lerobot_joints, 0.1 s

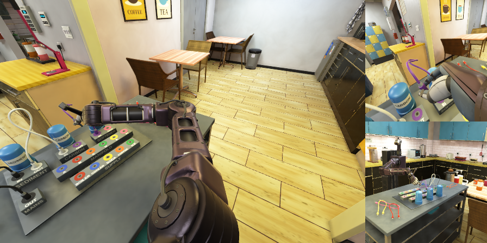R joints 50 77 -48 101 29 -57 126, 572 -454 156, 76 19 -62, 28 -96 6, 1, tips 13 30 104, 14 50 105, 6 38 53, -9 36 47, -18 35 43. Torso joints 631. Base. Head -78 37. Camera 69 -89 506, 16 -78 -60, -98 -20 0
{"j1.pos": 49.9, "j2.pos": 77.5, "j3.pos": -48.2, "j4.pos": 101.3, "j5.pos": 29.1, "j6.pos": -57.0, "j7.pos": 126.3, "grip.pos": 2, "thumb_x.pos": 13.0, "thumb_y.pos": 30.2, "thumb_z.pos": 104.1, "index_x.pos": 13.7, "index_y.pos": 50.2, "index_z.pos": 105.0, "middle_x.pos": 5.5, "middle_y.pos": 37.9, "middle_z.pos": 53.0, "ring_x.pos": -8.9, "ring_y.pos": 35.7, "ring_z.pos": 47.0, "little_x.pos": -18.4, "little_y.pos": 35.4, "little_z.pos": 42.9, "t1.pos": 630.6, "forward.pos": 0.0, "left.pos": 0.0, "turn_left.pos": 0.0, "pan.pos": -78.2, "tilt.pos": 37.1}

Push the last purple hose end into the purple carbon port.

{"j1.pos": 44.5, "j2.pos": 72.8, "j3.pos": -47.0, "j4.pos": 96.5, "j5.pos": 18.9, "j6.pos": -46.7, "j7.pos": 137.4, "grip.pos": 0, "thumb_x.pos": 17.0, "thumb_y.pos": 57.1, "thumb_z.pos": 91.1, "index_x.pos": 18.1, "index_y.pos": 24.5, "index_z.pos": 92.0, "middle_x.pos": 5.5, "middle_y.pos": 37.9, "middle_z.pos": 53.0, "ring_x.pos": -9.1, "ring_y.pos": 35.8, "ring_z.pos": 46.8, "little_x.pos": -18.1, "little_y.pos": 35.4, "little_z.pos": 43.0, "t1.pos": 630.6, "forward.pos": 0.0, "left.pos": 0.0, "turn_left.pos": 0.0, "pan.pos": -78.2, "tilt.pos": 37.1}
